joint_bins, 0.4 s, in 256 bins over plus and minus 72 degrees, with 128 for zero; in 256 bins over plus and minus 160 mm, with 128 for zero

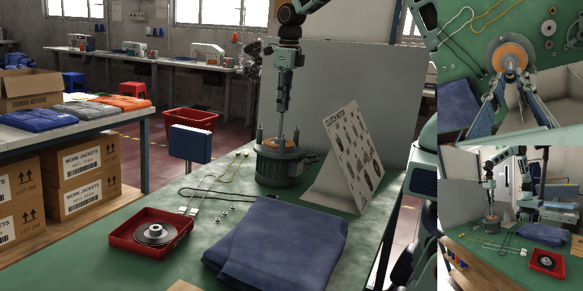R joints -1 25 -18 98 9 58 -20, 508 -110 272, 0 0 -100, -1 -100 0, 23. Torso joints 439. Base. Camera 64 1067 520, 48 -82 -31, -86 -51 5

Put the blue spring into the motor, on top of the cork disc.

128 129 128 129 128 126 128 0 128 128 128 128
